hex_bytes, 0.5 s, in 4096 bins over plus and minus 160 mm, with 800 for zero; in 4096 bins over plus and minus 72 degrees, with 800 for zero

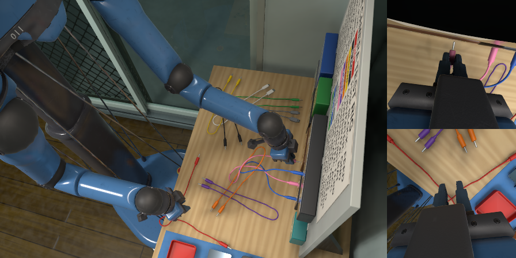R -206 1060 284, 24 95 17, 56 0 -83, 20. L 160 1054 428, 33 94 -10, -28 0 -96, 11. Base. Camera 1156, -14 87 47, 99 16 0

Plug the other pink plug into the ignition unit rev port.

800800800800800800C9F83C7FB8217FB80080EFEC800800800
